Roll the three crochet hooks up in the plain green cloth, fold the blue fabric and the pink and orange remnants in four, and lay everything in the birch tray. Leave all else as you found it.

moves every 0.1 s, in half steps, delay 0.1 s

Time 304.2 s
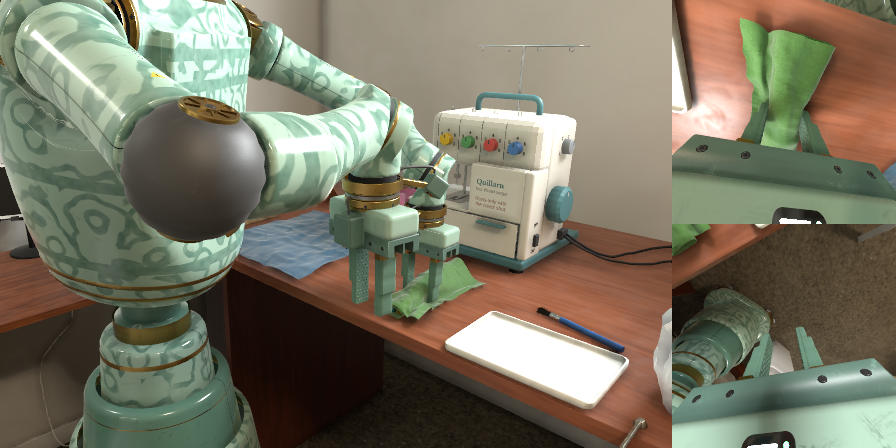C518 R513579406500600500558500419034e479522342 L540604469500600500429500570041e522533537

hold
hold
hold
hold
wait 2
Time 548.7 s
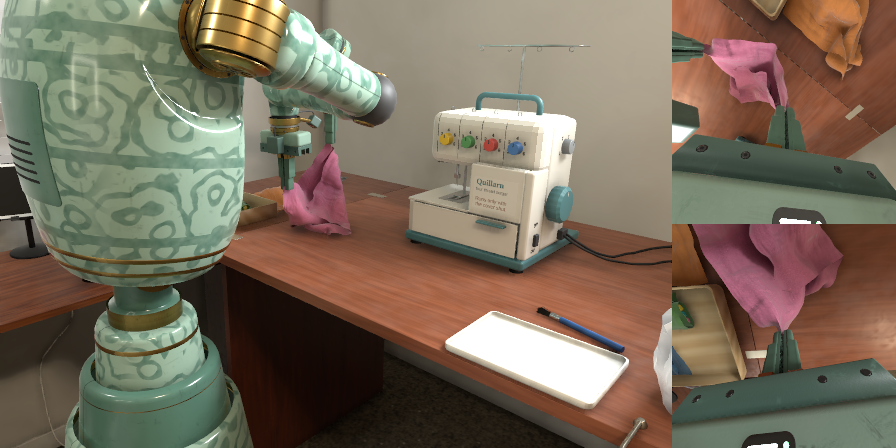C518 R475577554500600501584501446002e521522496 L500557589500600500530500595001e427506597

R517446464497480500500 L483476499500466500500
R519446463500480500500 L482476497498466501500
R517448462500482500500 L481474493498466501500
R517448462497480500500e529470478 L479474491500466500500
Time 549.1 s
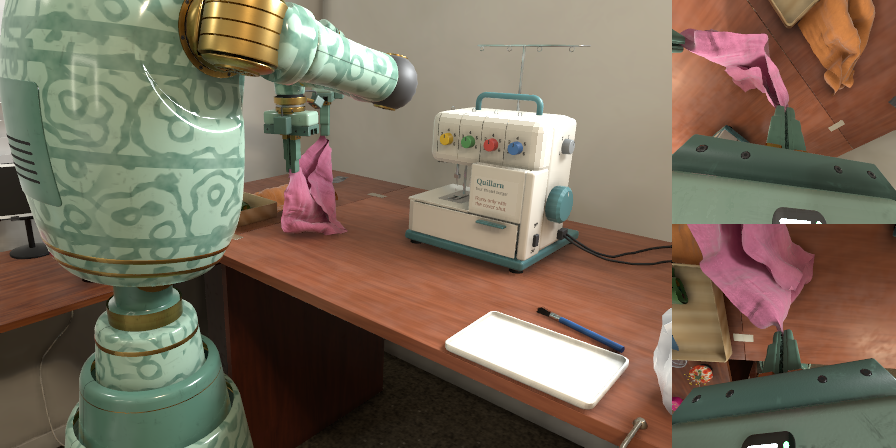C518 R479566547500600501591500458002e529514491 L496552589500600500505500600001e424501599

R514452464497480500500 L478474490500466500500
R513458466500478500500 L477474488500466500500
R510462465500476500500 L476474484500466500500
R510462465497476500500 L474474482500466500500
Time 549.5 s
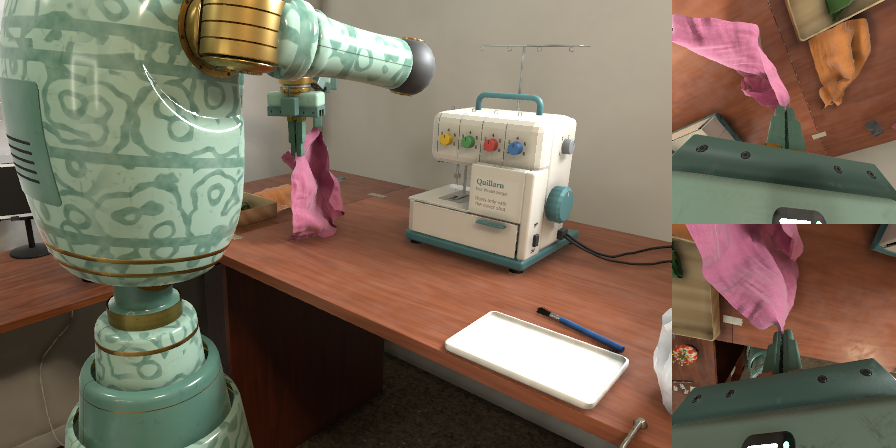C518 R482556539500600501596500473002e534508487 L492547587501600500480500598001e420495601

R510462465497478500500 L473472481498464501500
R510464465500476500500 L472472479498464501500
R509464464500476500500 L472474476500464500500
R509464464499478498500e514482480 L472474474500464500500
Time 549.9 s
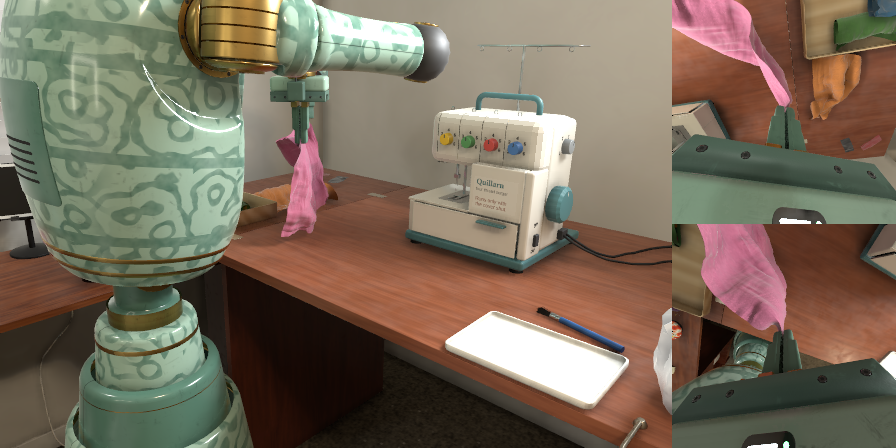C518 R484548532500600501600500491002e539503482 L486541582500600500455500589001e415489602

R507464465497476500500 L472474476498464501500
R508466467497476500500 L472474476498466501500
R511466464500476500500 L474476475501466502500
R511466464500476500500 L474476470501464502500
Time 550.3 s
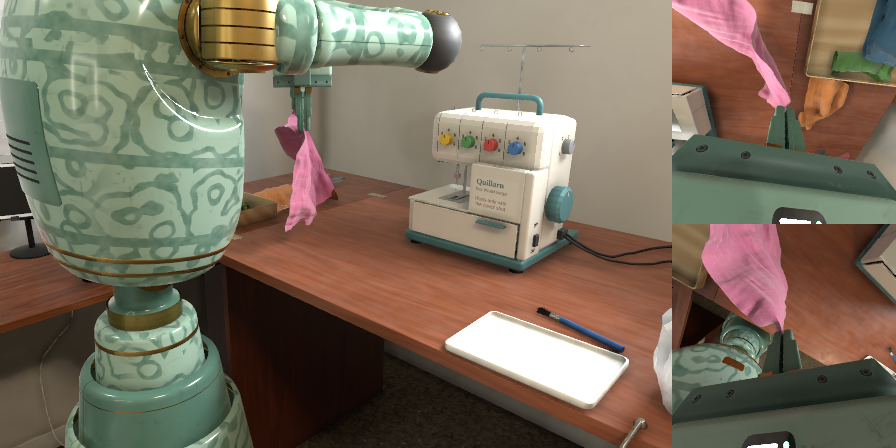C518 R487541524500600500600500509002e542499476 L480536577500600500433500574001e412482602

R513468463499474498500 L470476462500466500500
R514468461499472498500 L467474458500466500500
R514470461499468498500 L465476453498466501500e488472495
R516470460498468501500 L466476448498468501500
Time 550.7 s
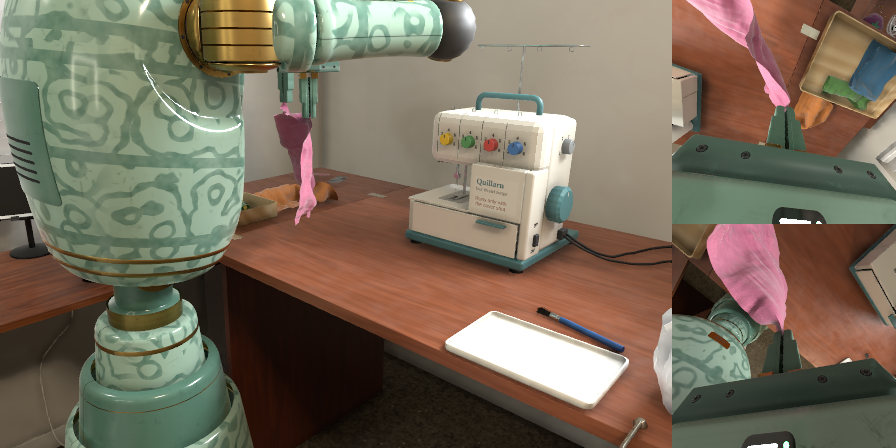C518 R490534516500600501596500529002e545494470 L473531569500600501416500554001e408474601

R519470460497468500500 L466478445498468501500
R517472462499470498500e513476460 L467480446500470500500
R514478470499476498500 L474484457500476500500
R509484479500482500500 L483488470500482500500
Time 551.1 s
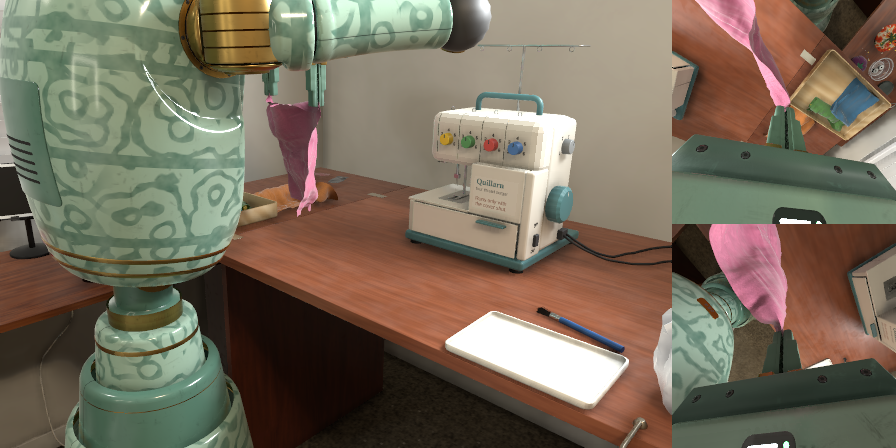C518 R494528508500600501587500550002e548491462 L466527558500600501406500534001e407467599

R505492490 L491494487
hold
hold
hold
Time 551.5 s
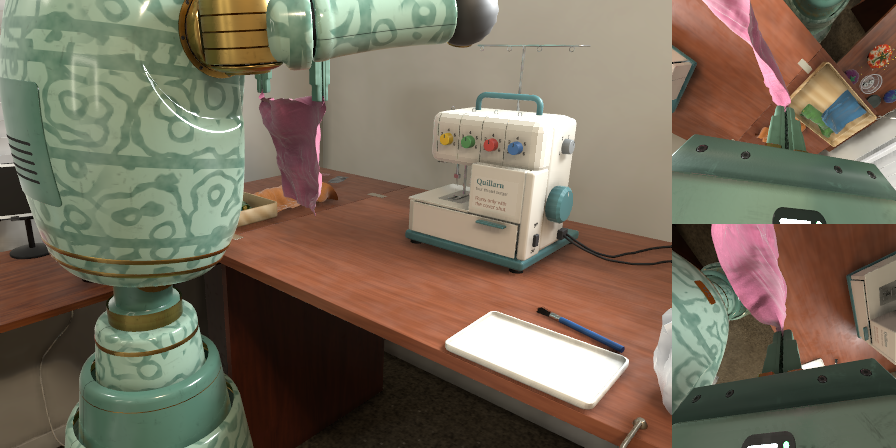C518 R495526506500600500584500555002e548490460 L465526556500600500404500528001e407466598

hold
hold
hold
hold
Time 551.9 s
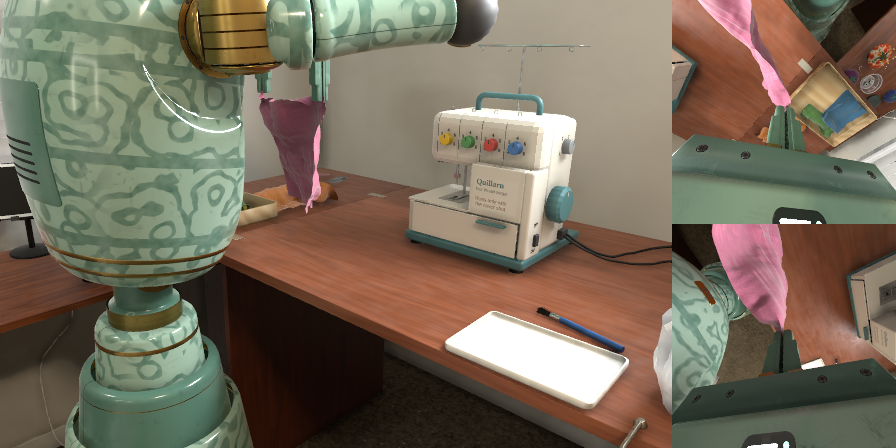C518 R495526506500600500584500555002e548490460 L465526556500600500404500529001e407466598

hold
hold
hold
hold
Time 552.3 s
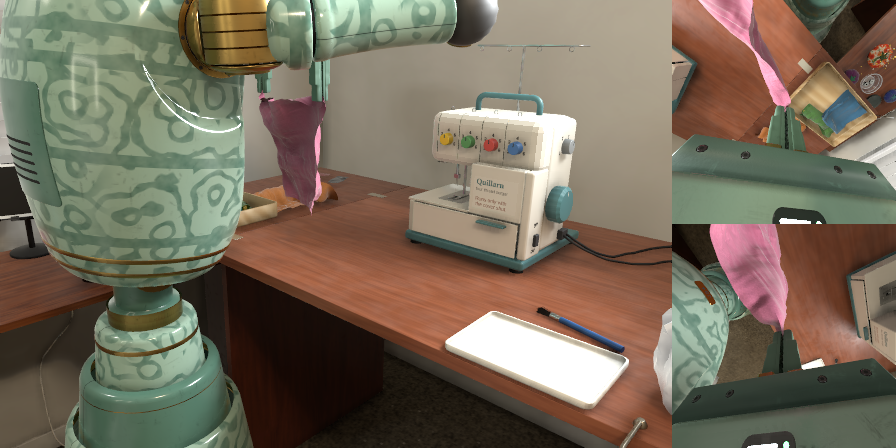C518 R495526506500600500584500555002e548490460 L465526556500600500404500529001e407466598

hold
hold
hold
hold
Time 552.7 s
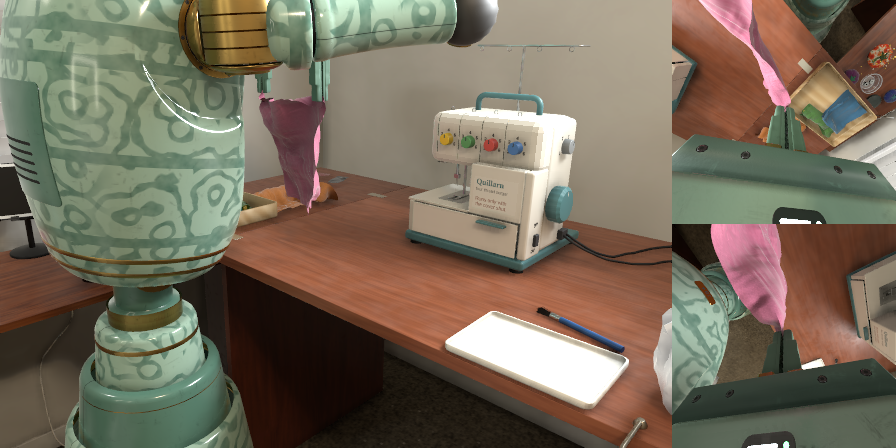C518 R495526506500600500584500555002e548490460 L465526556500600500404500529001e407466598

hold
hold
R500508497 L497508500
R503520495 L497518503
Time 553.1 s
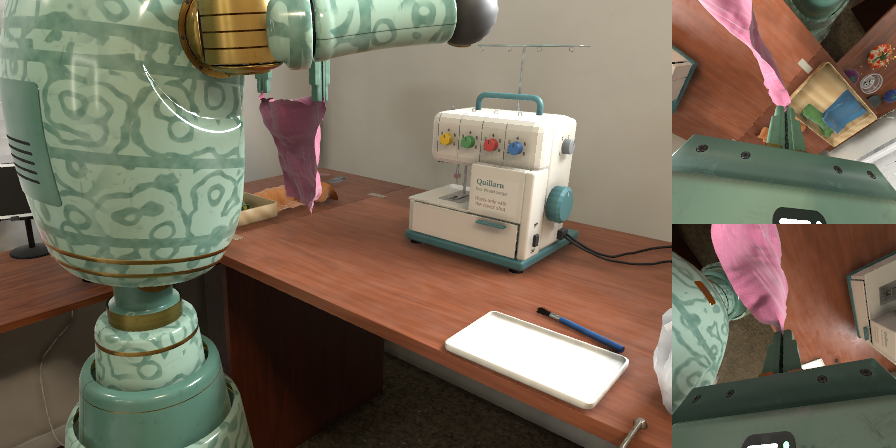C518 R495527506500600500584500555002e548491460 L465526556500600501404500529001e407466598

R505530493 L494530505
R505536490 L494536508
R503530492499498498500 L494530508
R503520495 L495520504
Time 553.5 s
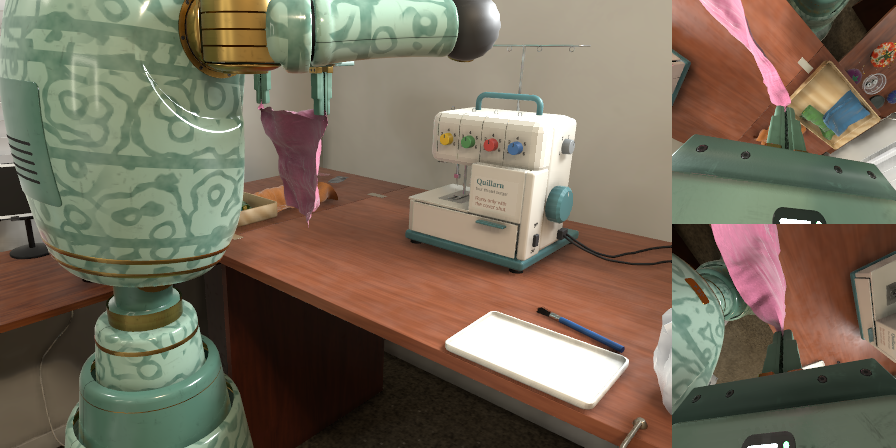C518 R496534504500600500583500555002e549496458 L464533557500600500404500529001e406470600

R500510497 L496510501
L497502500500498500500
hold
hold
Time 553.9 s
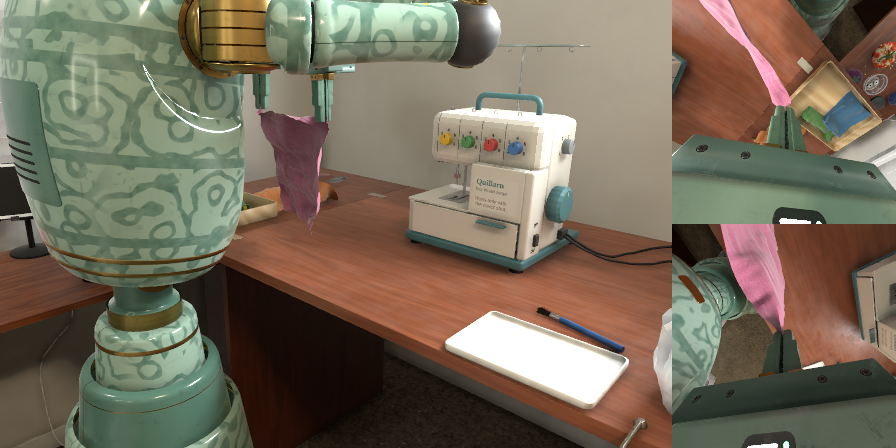C518 R496535504501600500583500555002e549497458 L463534557500600500404500528001e406471601

hold
hold
R500498500
hold
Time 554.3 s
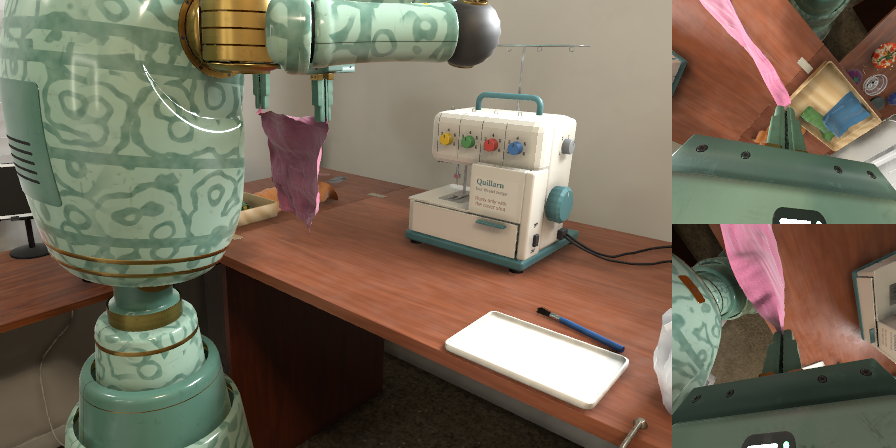C518 R496535504500600500583500555002e549497458 L463534557500600500404500528001e406471601

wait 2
R496508493 L495506494
R491518487 L488512489
R486528480 L484516485
R485536479e500536494 L480520483
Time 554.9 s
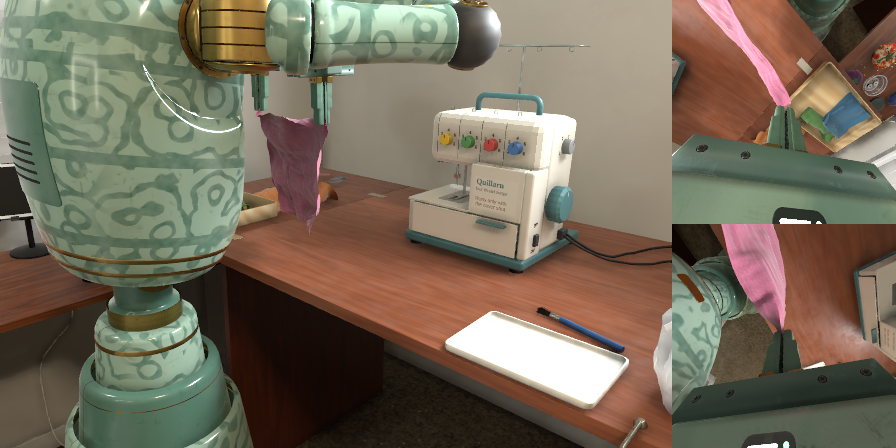C518 R495538503501600500583499556002e549500457 L462536556500600500404500528001e406472601

R490542482e498546494 L487528488
R501544492 L498532494
R515542503 L512534505
R526536512 L526532515
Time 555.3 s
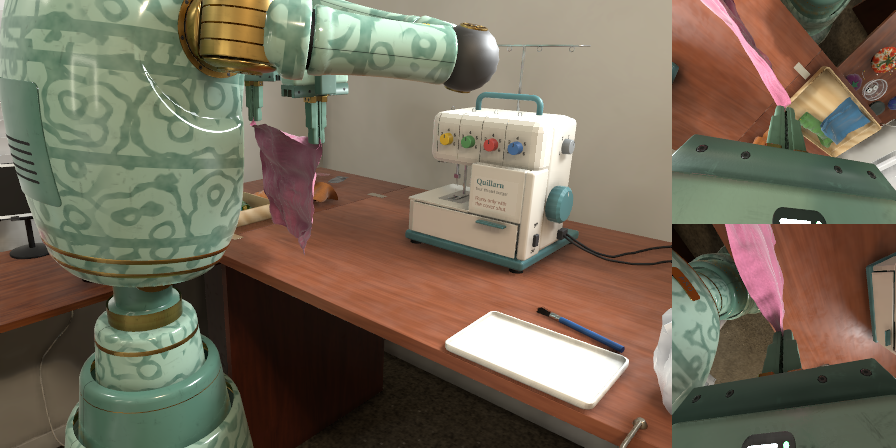C518 R494547500500600500583500555002e549509455 L460542554500600500404500528001e408476602

R531532518500500500500 L530532519
R534530521 L531530521
R534528521 L532528522499500498500
R534528521 L534528521
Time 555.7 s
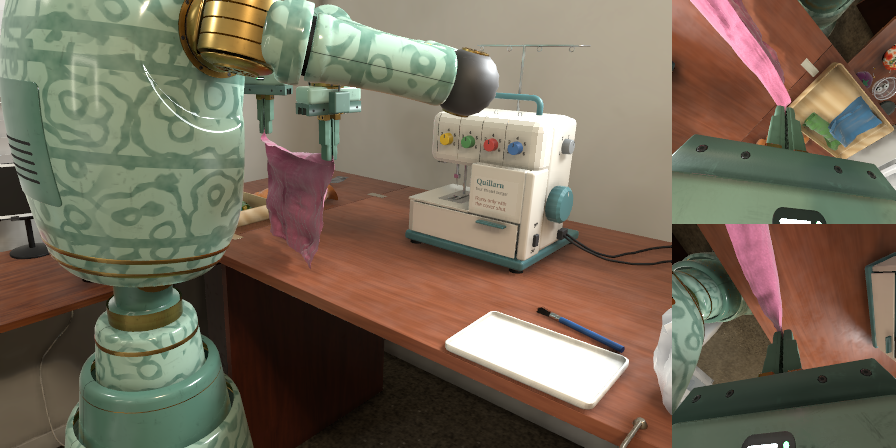C518 R501554504500600500583500555002e548517451 L467549559500600500404500528001e411481602

R534528521e491536489 L534528521e517532501
R534528521 L532528522
R531528521 L532528522
R531528521 L531530521
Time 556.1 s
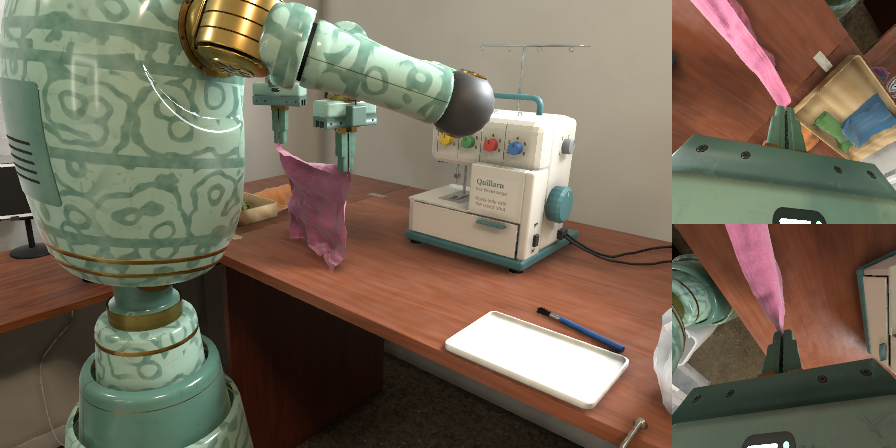C518 R508560509500600500583500555002e546524449 L474556563500600499404500528001e415487602

R532530520 L531530521
R532530520 L531530521
R531530521e486532502 L531530521
R531530521499500498500e484532503 L531532521
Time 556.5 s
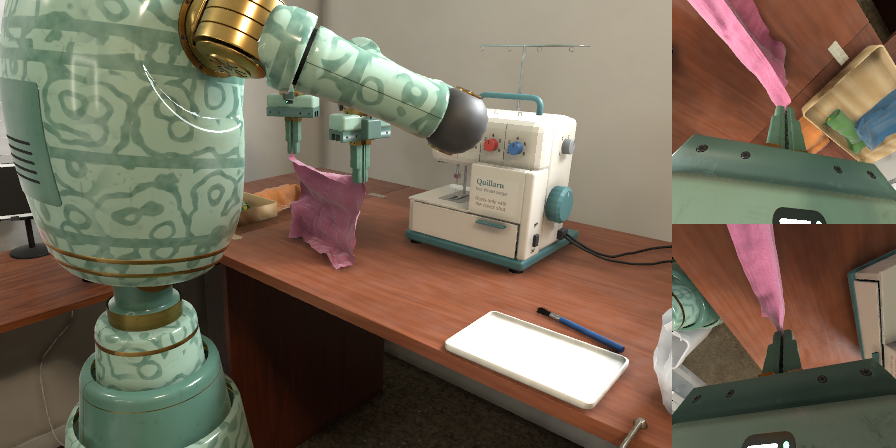C518 R515567513500600500583500555002e544530449 L481562568500600499404500528001e419493601

R530532519 L530532519
R528534518 L530532519
R528534518 L528534518
R528534518 L528536518
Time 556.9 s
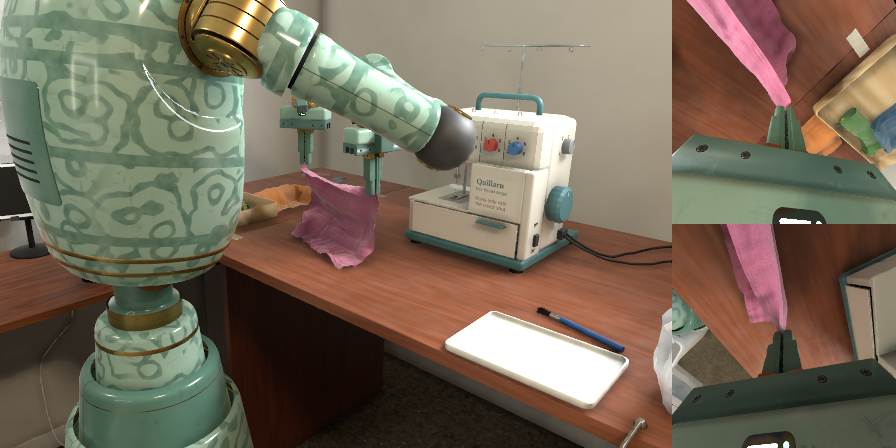C518 R521574518500600499583501555002e540536450 L488570572500600499404500528001e424498599

R528536518 L527536519
R527534516 L524534516
R519526513 L520528514
R513518510 L513520510
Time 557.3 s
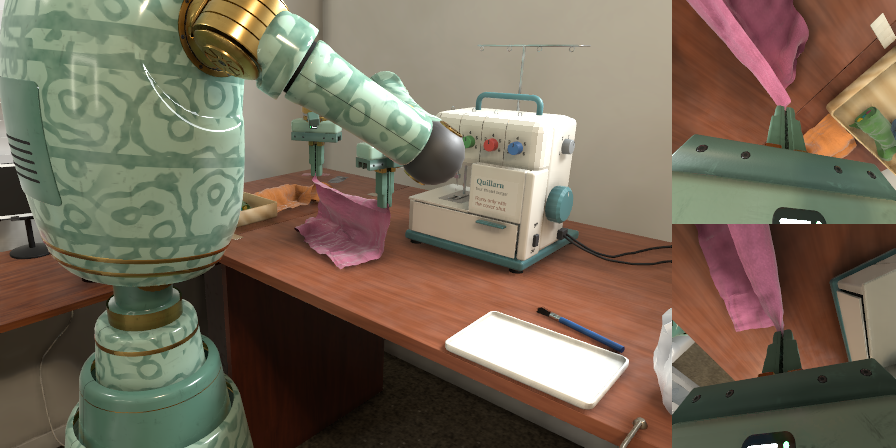C518 R527582522500600499583501555002e537541451 L494577576500600499404500528001e428504597

R507508505e491514502 L507508505
hold
hold
hold
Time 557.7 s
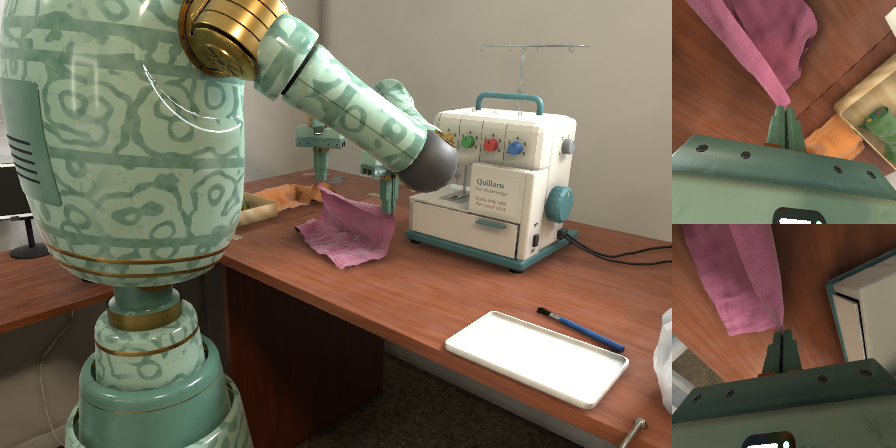C518 R529584523500600500584500555002e536542451 L495579577500600500404500528001e428505597

hold
R499486498 L497484497500494500500
R496470498 L496468498500488500500
R495454497 L495452497501482502500
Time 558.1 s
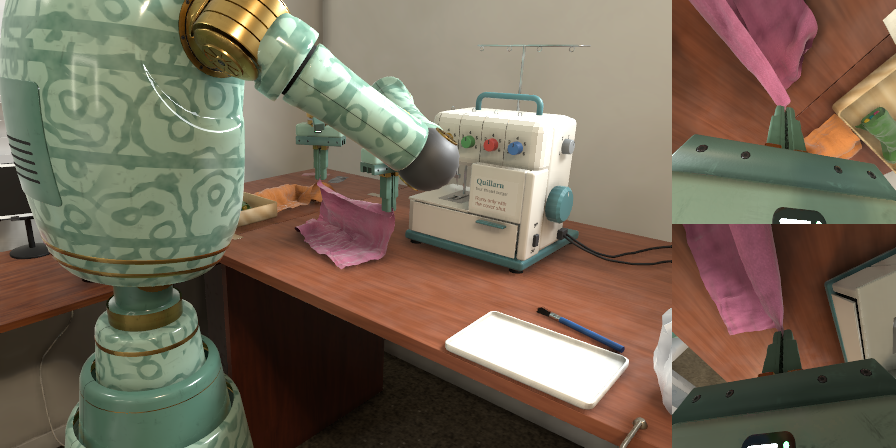C518 R528581523500600500583500555002e537540452 L495576577500600500403500524001e428502597

R493444495 L493442495501478502500
R492440494 L492438494500476500500
R489440493 L490436495500474500500
R486442493 L488438492500472500500
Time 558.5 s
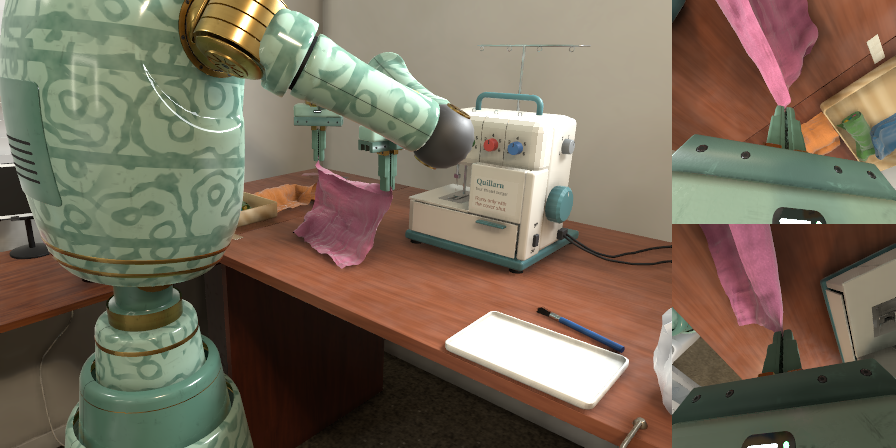C518 R527569521500600500583500555002e543531452 L493563576500600500400500506001e426493598

R484442490 L485438489498472501500
R481444487e516460500 L481440487498472501500
R477446485501500502500 L477442485500470500500
R474448485 L474444482500470500500
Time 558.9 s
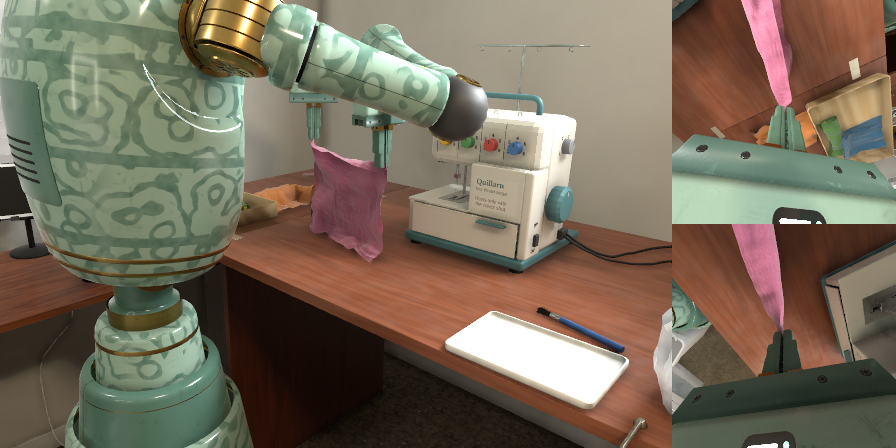C518 R523557519500600500583500555002e546521453 L490550574501600500401501485001e422483598

R472450482 L473446481498470501500
R465458477 L466454479500472503500
R458466473 L458462473501476502500
R453476469 L453472466500480500500e471446491
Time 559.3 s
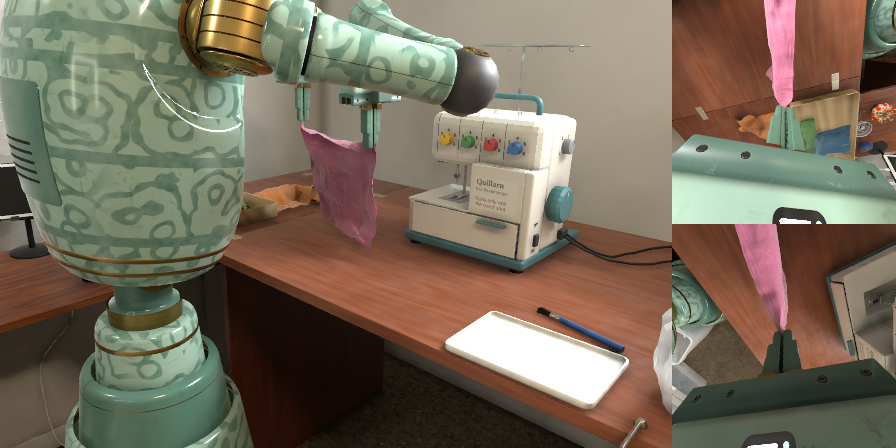C518 R516548514500600500583499555002e549512452 L482541569500600500406500465001e417473598

R449484468 L450482466500484500500e473438484
R447494466 L449490465498488501500e474430475
R447498466 L448496463498488501500e476426468
R449502465 L446500464e479434466
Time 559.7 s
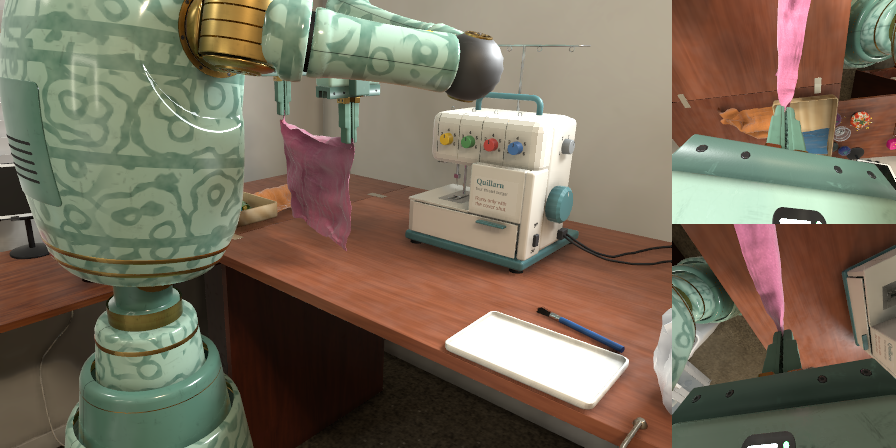C518 R505546507501600500583499555002e549508452 L471538561500600500411500455001e411458593

R450506466 L447502466e478444468
R450510469 L447506466e483452470
R451510471 L450508466e487456469
R462508477 L458508473e492466472
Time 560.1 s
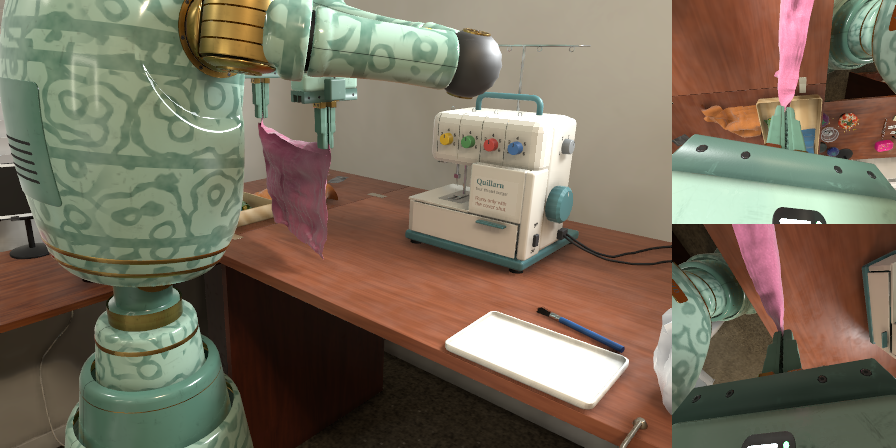C518 R495547500501600500583500555002e549508454 L460540554500600500411500454001e407447586

R474506482 L470506481e493476480
R488502492 L487502490
hold
hold
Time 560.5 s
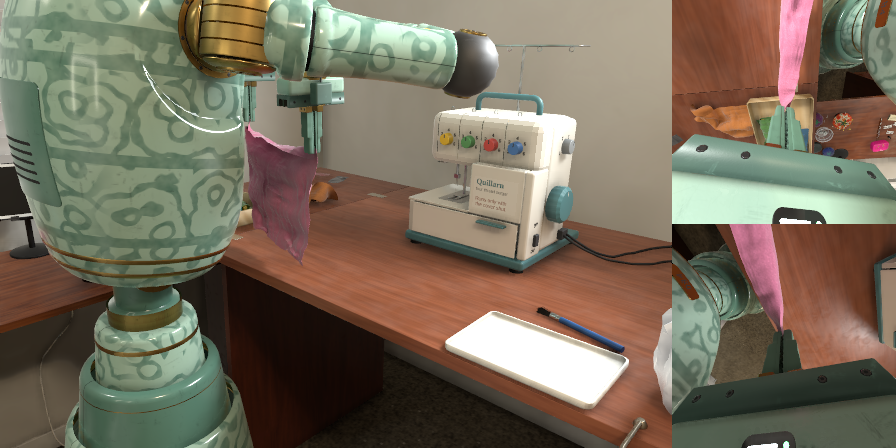C518 R491548498500600500583500555002e549508456 L456541552500600500411500454001e407444583

R499500498
hold
hold
hold
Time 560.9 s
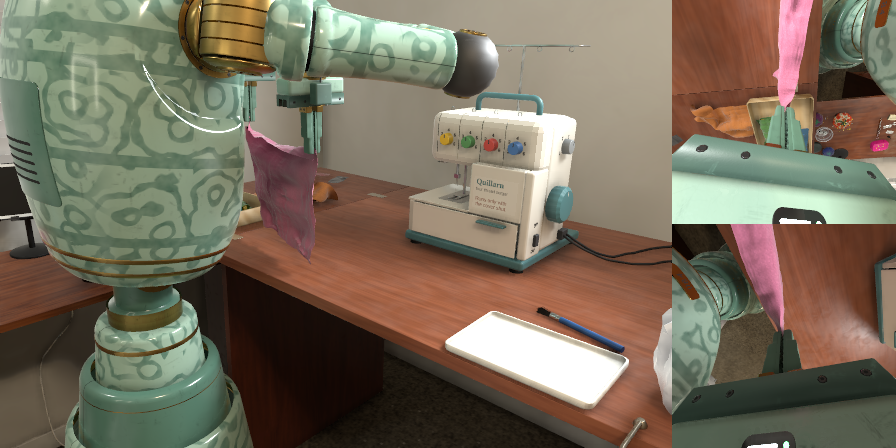C518 R491548498500600500583500555002e549508456 L457541552500600500411500454001e407444584

L500500500500498500500
R500498500
hold
hold
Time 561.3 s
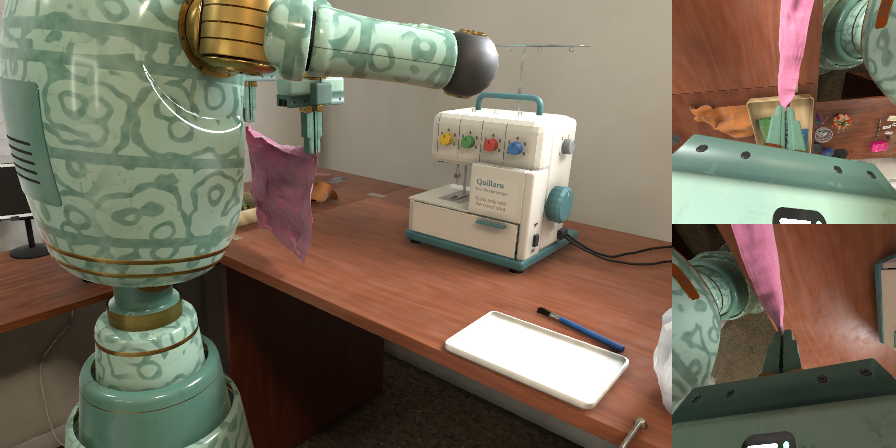C518 R491548498500600500583500555002e549508456 L457541552500600500411500454001e407444583

hold
hold
hold
hold
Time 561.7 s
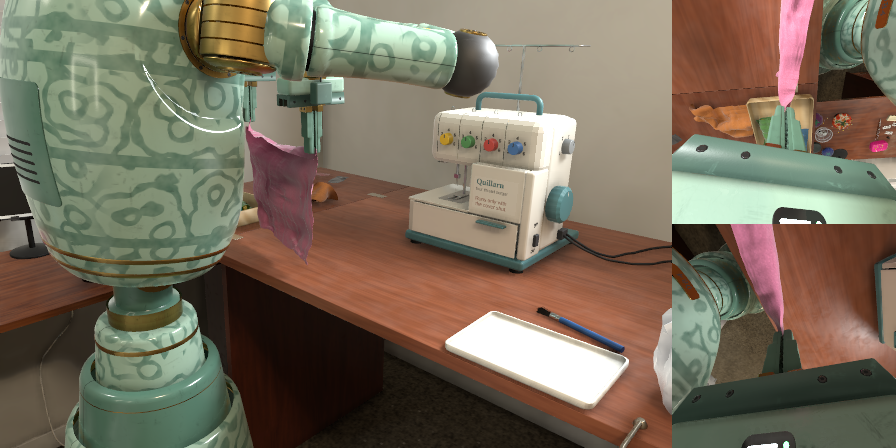C518 R491548498500600500583500555002e549508456 L457541552500600500411500454001e407444583

hold
hold
R504508502 L504506502500502500500
R511516507 L510514505500506500500
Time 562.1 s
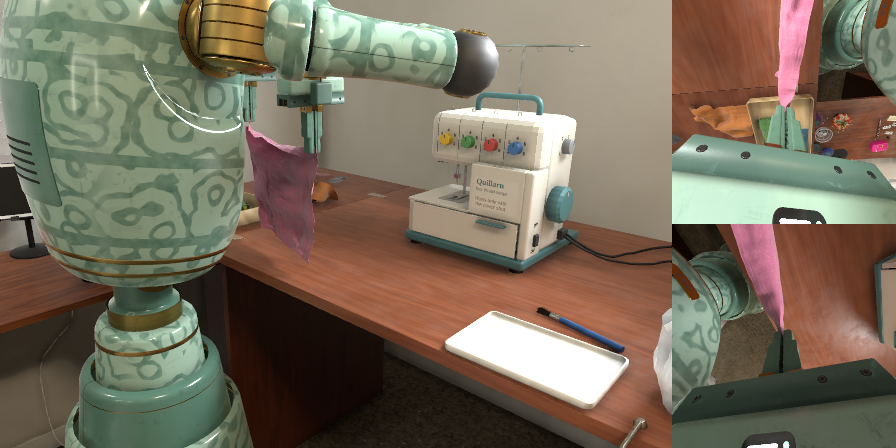C518 R491549498500600500583500555002e549509456 L457541552500600500411500454001e407444584

R519518513 L519520513500506500500
R526518518e497530487 L527520519502506499500
R530514519 L531516521
R531512518 L532512522500504500500
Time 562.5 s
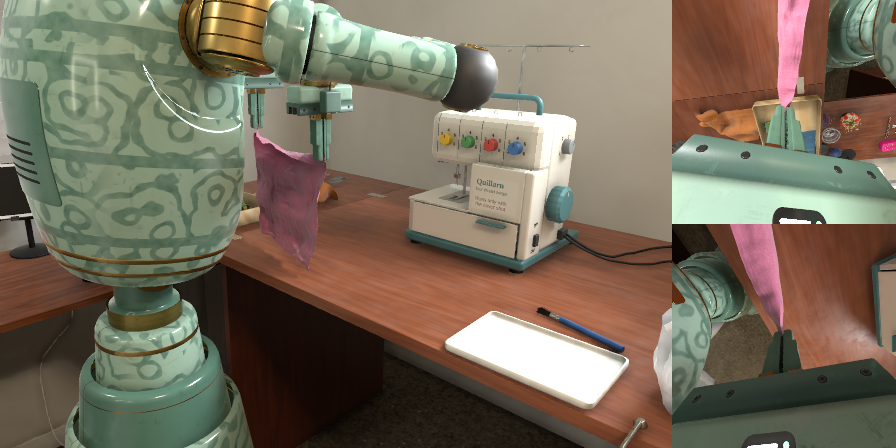C518 R497553502500600500583500555002e548514453 L462545555500600500409500458001e412448586

R531510518 L534512524
R531510521 L535512523500502500500
R531508521 L535510523502504499500
R528510518 L534510521
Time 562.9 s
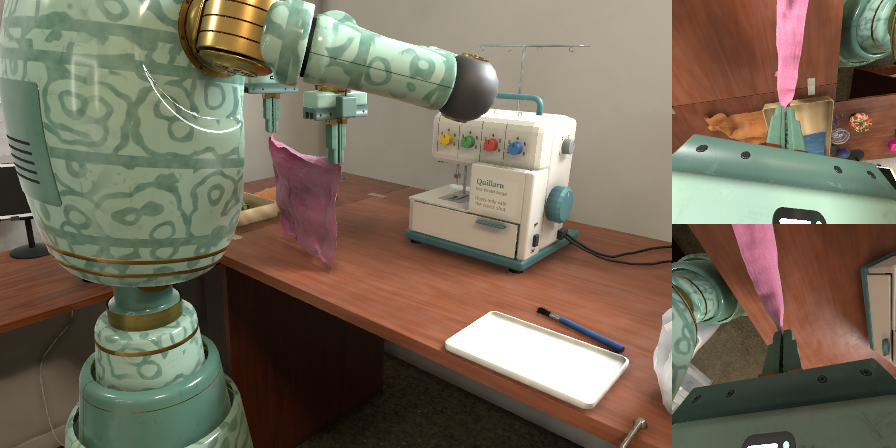C518 R503555506500600500583500555002e548517451 L470548561499600500408499460001e417452587

R528510518 L532512522502504499500
R528510518e495518497 L532512522499504498500
R528510518e495520497 L534512524499504498500
R526510518 L532512522500504500500
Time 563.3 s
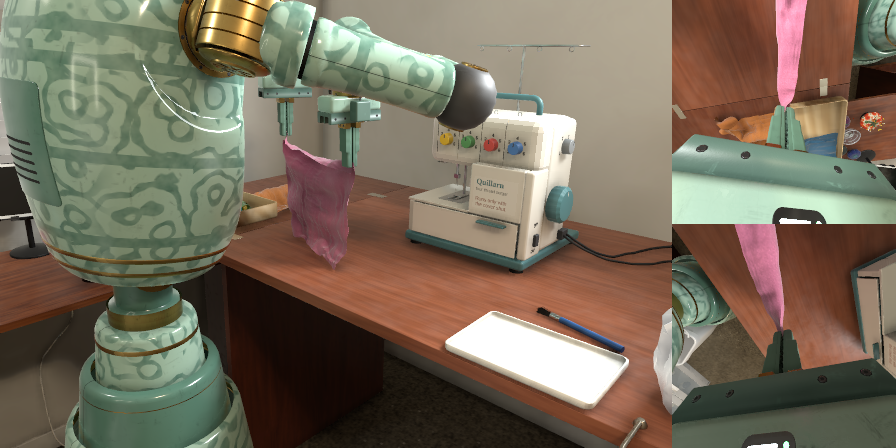C518 R510558510500600500583500555002e547520450 L477551566500600499407500463001e421457589

R520508514 L527508516502504499500
R515504508 L519506510
hold
R500500500 L501500502500500500500
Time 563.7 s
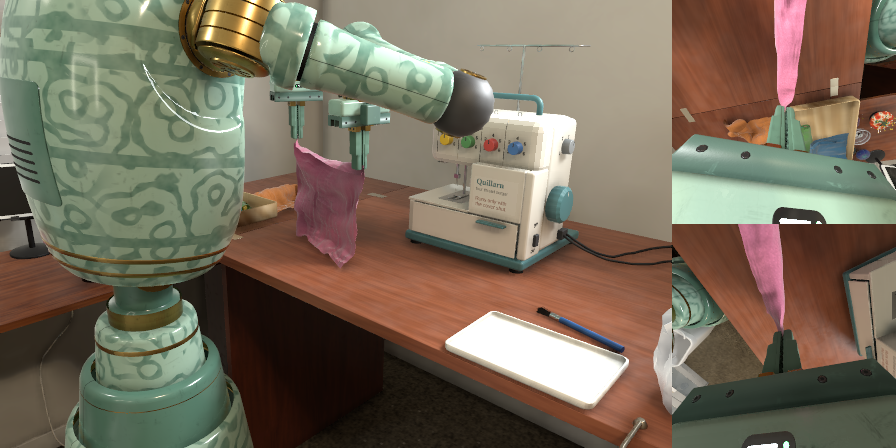C518 R513559512500600500583500555002e547521450 L482552568500600500407500465001e423460589

hold
hold
hold
hold
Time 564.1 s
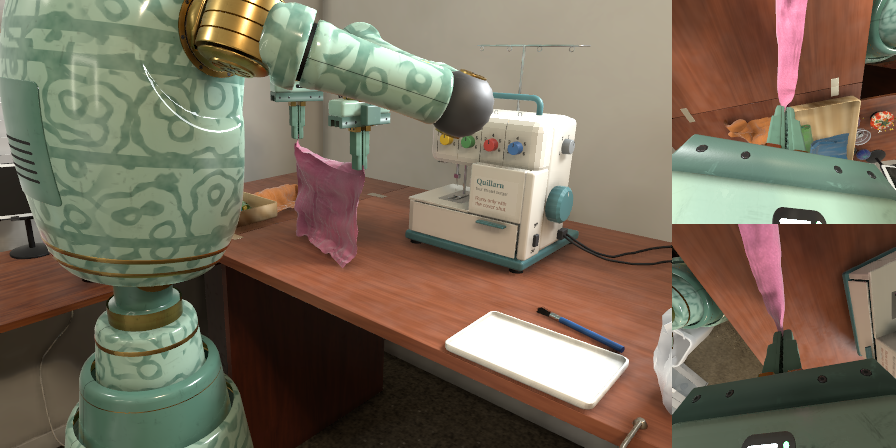C518 R513559512500600500583500555002e547521450 L482552568500600500406500465001e423460589

hold
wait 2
R505500493 L503500492
R511502485 L510504484500502500500
R516504476 L517508477
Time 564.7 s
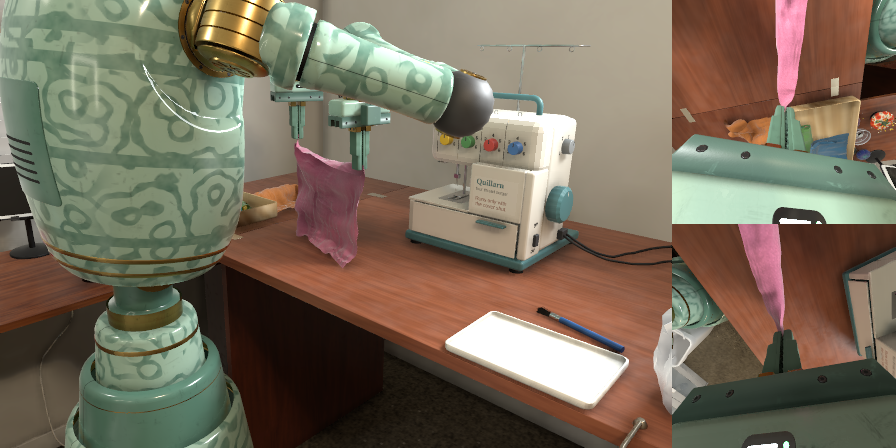C518 R514559512500600500583500555002e547522448 L482552567500600500406500465001e425460588

R519506470 L521508472500502500500
R522506468 L524508469500502500500
R522506468e498508460 L524510469500502500500
R521506469e497508463 L521510469500502500500
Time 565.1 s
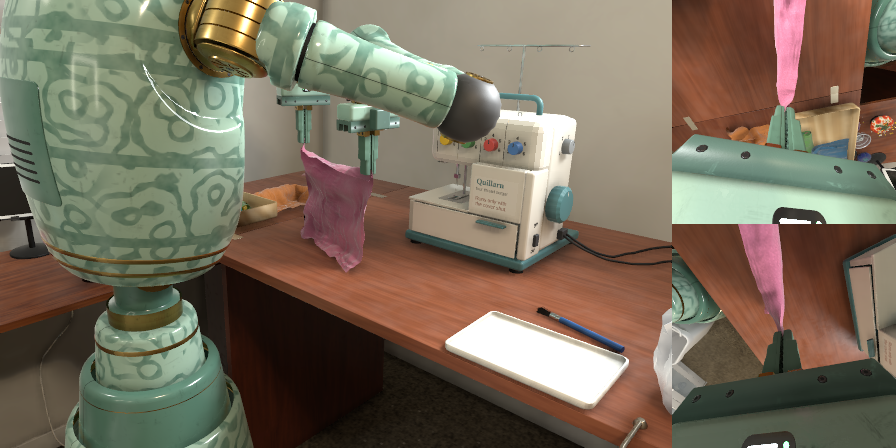C518 R518560505500600501583500555002e547523439 L487555561500600500406500466001e432461585

R519506470e497506463 L521508472
R516504476 L517506477500502500500
R511502482499500498500 L511504482
R505502490 L505502490
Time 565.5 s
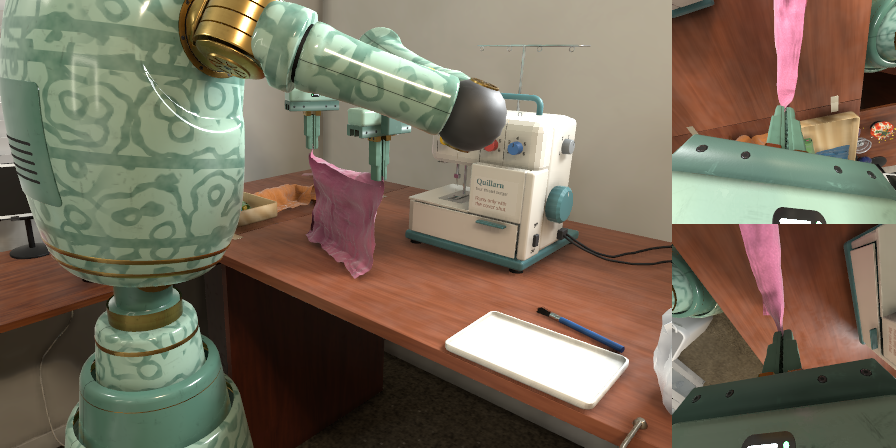C518 R522562500500600500583500555002e546523433 L491556556499600500405499468001e437463582

hold
hold
R504506505 L504506505502502499500
R511514507 L513516510502504499500
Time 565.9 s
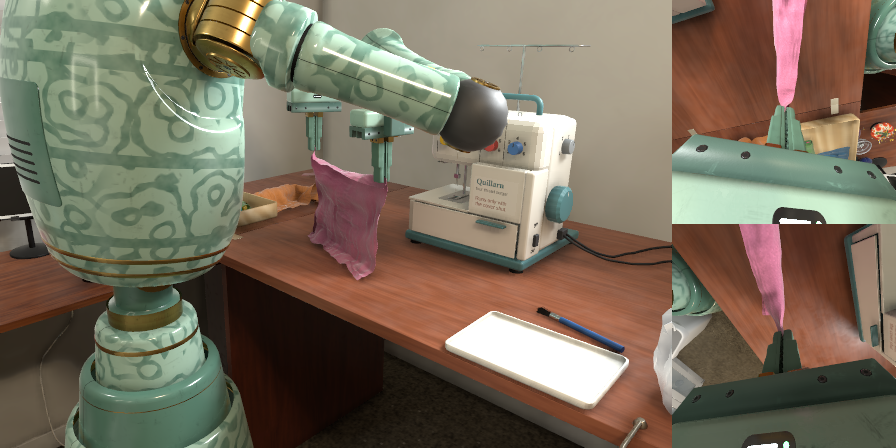C518 R523562499500600500583500555002e546524433 L492557556500600500405500468001e437463581

R518522511 L520524514500504500500
R520528514 L524528516499504498500
R521530516 L526530518499506498500
R522530513 L526532518500506500500
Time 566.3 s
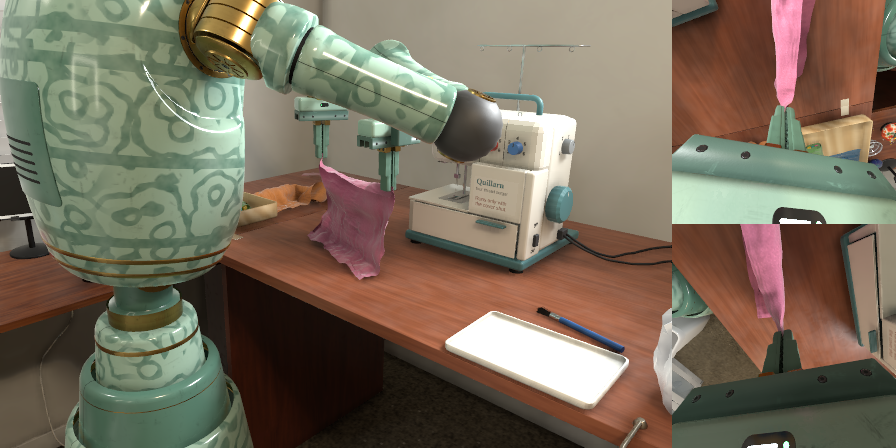C518 R527568502500600500583500555002e545528433 L497563559500600499404500472001e440470582

R522530513 L524534516502506499500
R522532513 L523534515502506499500
R520534514e482532507 L521536516500506500500
R519534513500498500500e482532507 L520536514500506500500
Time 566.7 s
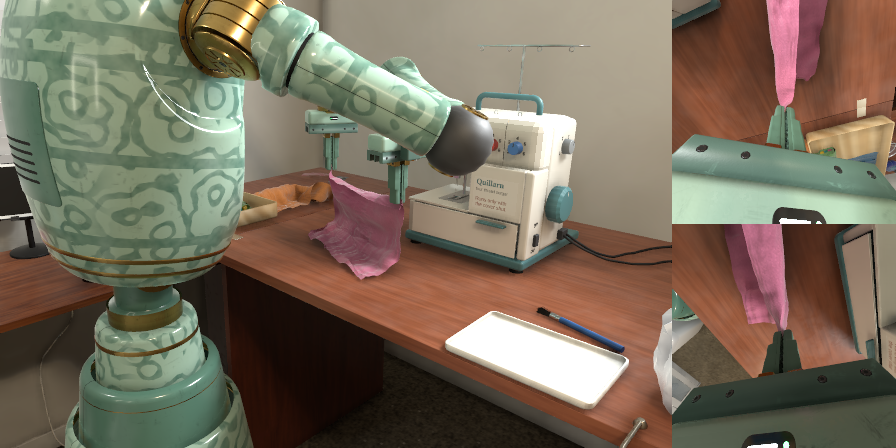C518 R532575505500600500584500555002e542534435 L502571563500600500403499476001e444478582

R519536513 L520536514502508499500
R520534512 L519534513502508499500
R515526508 L516528510
R511516507 L511520507499504498500e503528503
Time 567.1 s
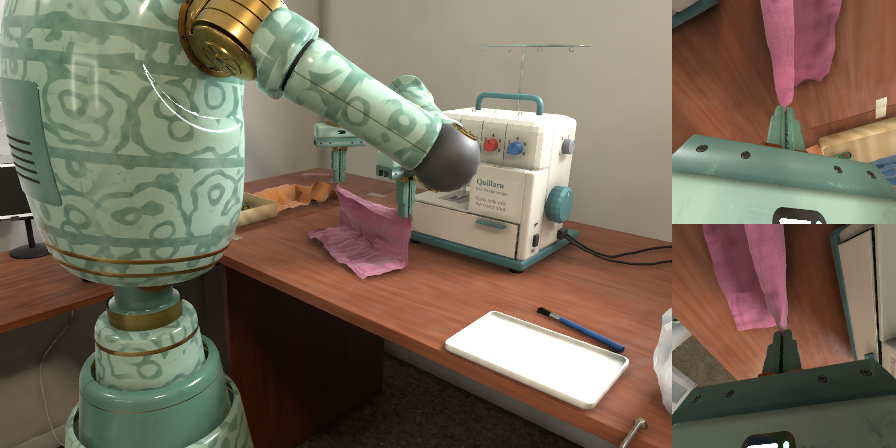C518 R536583508499600500583501556002e539539436 L506578565500600500402500481001e447485581

R504508505 Le500518506
hold
L500500500
hold
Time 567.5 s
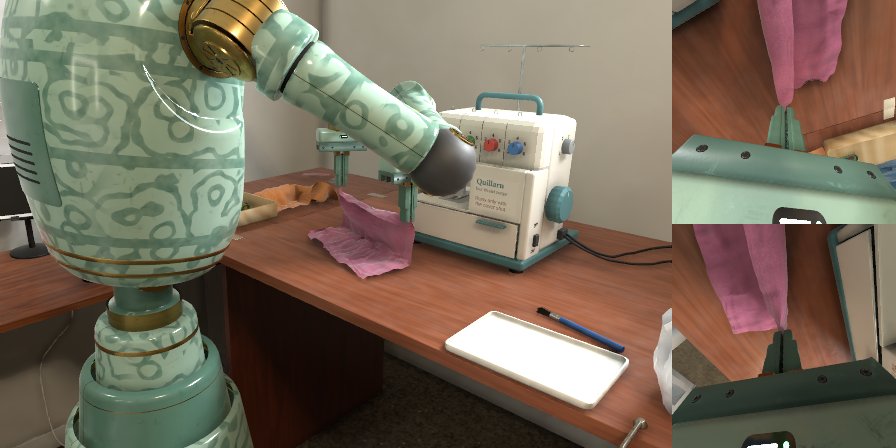C518 R536584509500600500583500556002e539540437 L507579566500600499402500482001e447488582

hold
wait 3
R493502495500502500500 L493500495
R489504491 L485502489501498502500
R483508486500502500500 L477506485501496502500
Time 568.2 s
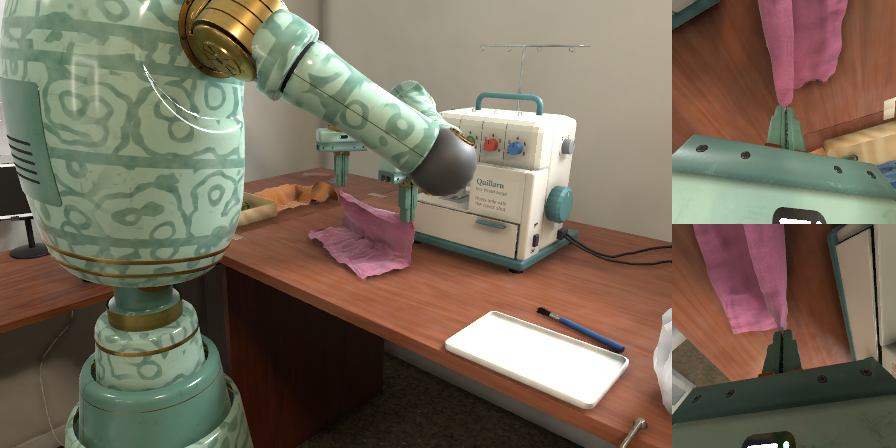C518 R536584508500600500584500555002e539540436 L506580565500600500402500482001e447487582

R479510484500502500500 L473508481500494500500
R477514483500504500500 L472510479500494500500
R477514483500504500500 L472512479500496500500
R477516483 L473516481500496500500
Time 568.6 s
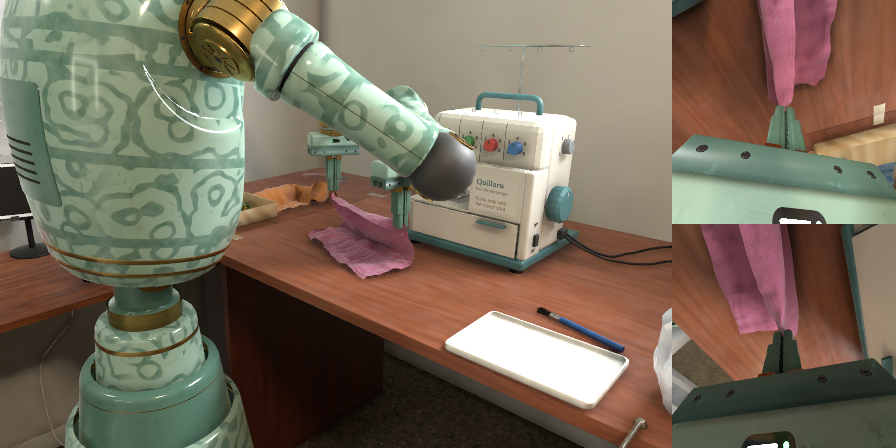C518 R532587505500600500585500553002e537541432 L501582561500600500403500478001e446485583

R479516484500502500500 L474518482500496500500
R480518486 L476520484500496500500
R483520486 L479522484
R484520487e484516487 L479524484500498500500
